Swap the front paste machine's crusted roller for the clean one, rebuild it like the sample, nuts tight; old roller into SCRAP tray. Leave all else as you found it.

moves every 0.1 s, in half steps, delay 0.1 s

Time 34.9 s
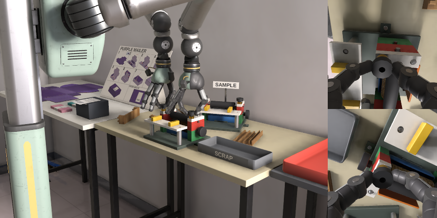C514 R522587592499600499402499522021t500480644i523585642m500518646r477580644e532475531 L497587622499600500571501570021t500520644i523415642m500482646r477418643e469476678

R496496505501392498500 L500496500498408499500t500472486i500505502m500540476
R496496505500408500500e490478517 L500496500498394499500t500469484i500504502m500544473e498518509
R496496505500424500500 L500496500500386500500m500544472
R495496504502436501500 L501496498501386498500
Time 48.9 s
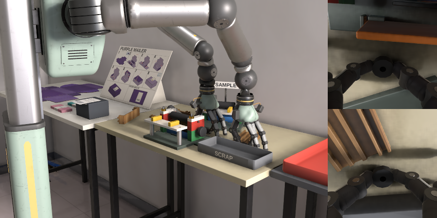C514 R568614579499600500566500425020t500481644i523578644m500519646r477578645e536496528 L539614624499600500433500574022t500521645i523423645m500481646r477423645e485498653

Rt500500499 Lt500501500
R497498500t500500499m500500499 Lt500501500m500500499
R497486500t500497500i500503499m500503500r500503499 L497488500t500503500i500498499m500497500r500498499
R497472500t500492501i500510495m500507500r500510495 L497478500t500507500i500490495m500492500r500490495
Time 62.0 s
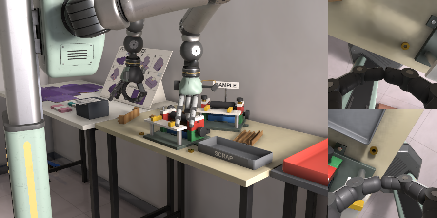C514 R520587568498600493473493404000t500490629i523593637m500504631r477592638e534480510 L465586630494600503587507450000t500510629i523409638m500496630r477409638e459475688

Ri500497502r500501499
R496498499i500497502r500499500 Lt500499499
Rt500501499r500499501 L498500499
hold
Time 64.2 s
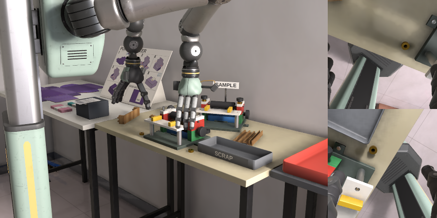C514 R519588568498600493473492404115t500434648i523576646m500566650r477576646e534480510 L465586629494600503587507450126t500576645i523426646m500426647r477426646e459475688

Rt500493497
Rt500498498i500498500m500501499r500498500 Lt500499500i500503501m500501500r500502501
R499490502500502500500t500503499i500495500m500495500r500495500 L501490498500494500500t500495500i500506501m500505500r500506501
R498478503500506500500t500507500i500492500m500492500r500492500 L510482497501486498500t500492500i500509500m500508500r500509500
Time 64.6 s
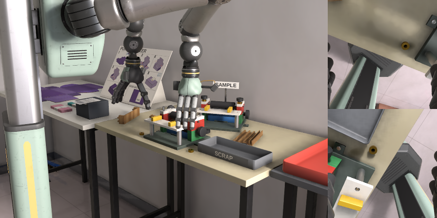C514 R519587568497600493473492404126t500426645i523573647m500573647r477573647e534480510 L465586629493600502587507451126t500575645i523427647m500427647r477427647e459475688

R500468510501510498500t500510500i500490500m500490500r500490500 L525480496501474498500t500490500i500511500m500510500r500511500
R504462518502514497500t500511500i500490500m500490500r500489500 L541480495501462498500t500490499i500511499m500510499r500510499e500484493
R508466533501520498500t500509500i500489500m500490500r500489500e496478522 L551484495501452496500t500491500i500511500m500511500r500510500e504488491
R512474548501526498500t500507499i500489499m500490499r500490499 L554492495501446496500t500493500i500511500m500511500r500511500e509500492
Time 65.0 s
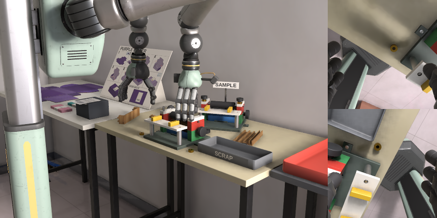C514 R520581571498600494465494407107t500437645i523561647m500561647r477561647e533477510 L472582629494600502596506472107t500564645i523440647m500439647r477440647e459472687

R513482560504528498500t500506500i500490500m500490500r500490500 L555496496501442496500t500494500i500505500m500510500r500505500e513506490
R514492562504530498500t500506500i500496500m500496500r500496500 L554498495501442496500t500494500i500505500m500504500r500505500
R515500561504532498500t500507500i500496500m500496500r500496500 L553498492501442496500t500493499i500504500m500504500r500504500
R513506560504530498500t500499500i500499500m500499500r500499500 L552500494501442496500t500501500i500501500m500501500r500501500
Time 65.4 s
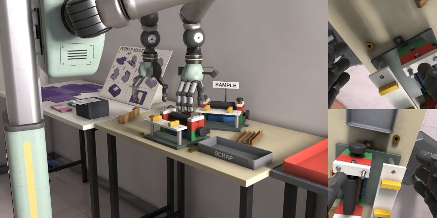C514 R523578584498600496445496417091t500443645i523551647m500552647r477551647e533475519 L485581628496600501599503515090t500557646i523448647m500449647r477447647e461472685

R512514554504528498500t500501500i500496500m500496500r500496500 L554504495500444497500t500499500i500504500m500504500r500504500
R511524546502524497500i500499500m500499500r500499500 L554510495500446497500i500501500m500501500r500502500
R506532532502518497500t500504499m500499500 L549516494500452497500t500495499
R503536517503514500500t500503500i500499500r500499500 L536522495500464497500t500497500i500501500m500501500e518518486
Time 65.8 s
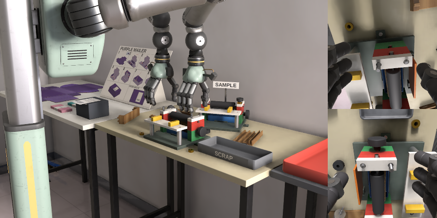C514 R526582595499600498429498429088t500444645i523549647m500549647r477549647e533479529 L497583627498600500584502555087t500556646i523451647m500451647r477451647e465476683

R501532506t500507500i500497500m500497500r500497500 L521526495500478497500t500493500i500503500m500503500r500503500
R500528500501504498500t500503500i500501500m500499500r500501500 L507528498500488497500t500498500i500499500m500499500r500501500
R497524498i500501500r500501500 L500526500i500499500m500499500r500499500
R498522499m500501500 L498524499r500499500
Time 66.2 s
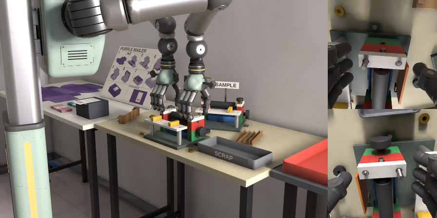C514 R527590597499600499425499433081t500449645i523548647m500548647r477548647e534485531 L501589626499600500574501567081t500551645i523452647m500452647r477452647e468480681

R498514499 L498514499500500500500
L498504499
hold
hold
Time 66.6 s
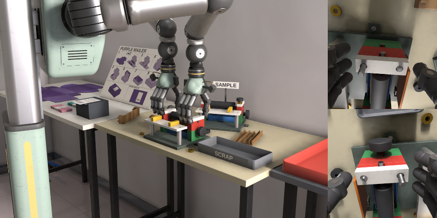C514 R527592597499600499425499433082t500449645i523549647m500549647r477549647e534487532 L501592626499600500574501567082t500551645i523451647m500451647r477451647e469483680

hold
hold
L500498500
R500498500
hold
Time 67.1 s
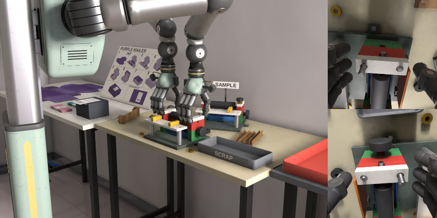C514 R527592597500600499425499433082t500449645i523549647m500549647r477549647e534487532 L501592626499600500574501567082t500551645i523451647m500451647r477451647e469483680

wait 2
R498496499t500503500i500497500m500497500r500497500 Lt500496500i500503500m500503500r500503500
Rt500507500i500493500m500494500r500494500 L497498500t500493500i500507500m500506500r500506500
R498496499t500510500i500490500m500491500r500490500 Lt500490500i500510500m500509500r500510500
Rt500503500i500499500m500499500r500499500 Lt500497500i500501500m500501500r500501500
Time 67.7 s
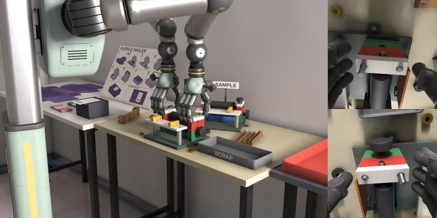C514 R527592597500600499425499433078t500451645i523547647m500547647r477547647e534487532 L501592626499600500574501567078t500549645i523453647m500453647r477453647e469483680

Rt500513499i500494500m500494500r500494500 Lt500487499i500505500m500506500r500506500
Rt500497500i500498500m500498500r500498500 Lt500503500i500502500m500502500r500502500
Rt500500499i500496500m500495500r500495500 Lt500500499i500504500m500505500r500504500
Rt500510498i500495499m500493499r500495499 Lt500491499i500504500m500506500r500504500
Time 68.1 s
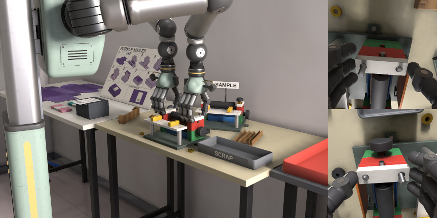C514 R527592597500600499425499433066t500459645i523540647m500543647r477541647e534487532 L501592626499600500574501567066t500541645i523459647m500457647r477460647e469483681

Rt500525496i500489499m500489499r500490499 L497498498t500477496i500510499m500511499r500510499
Rt500531493i500487498m500486498r500487498 Lt500468493i500514498m500516498r500514498
Rt500522495i500492499m500487498r500493499 Lt500477495i500509499m500515498r500509499
Rt500517497i500496500m500484499r500495500 Lt500481496i500506499r500505499
